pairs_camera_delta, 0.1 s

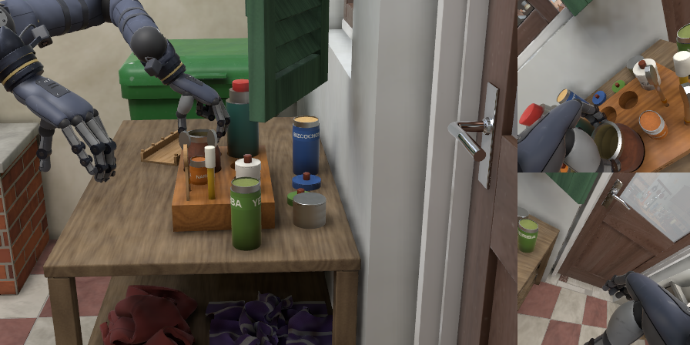R -263 -9 1037, 2 94 35, 96 8 -27, 87, tips 16 -4 124, 21 97 125, 4 98 125, -12 98 121, -28 98 106. L -118 -78 1534, 1 93 36, -100 2 -2, 50, tips 15 -10 125, 24 -74 125, 6 -75 125, -10 -42 56, -22 -41 51. Base. Camera 1321, -1 -94 -35

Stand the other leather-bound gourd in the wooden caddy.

R: position x=+0 y=+0 z=+0 rotation rx=+0.1 ry=-0.1 rz=-0.1 grip=+1 thumb thumb_x=+0 thumb_y=+0 thumb_z=+0 middle middle_x=+0 middle_y=+1 middle_z=+0 ring ring_x=+0 ring_y=+0 ring_z=+0 little little_x=+0 little_y=+1 little_z=+0 | L: position x=+0 y=+5 z=+2 grip=-15 thumb thumb_x=+2 thumb_y=-23 thumb_z=-3 index index_x=-2 index_y=+13 index_z=-3 middle middle_x=-1 middle_y=+10 middle_z=-2 ring ring_x=+0 ring_y=+1 ring_z=+1 little little_x=+1 little_y=+1 little_z=+1 | base forward=+0 left=+0 turn_left=+0.0
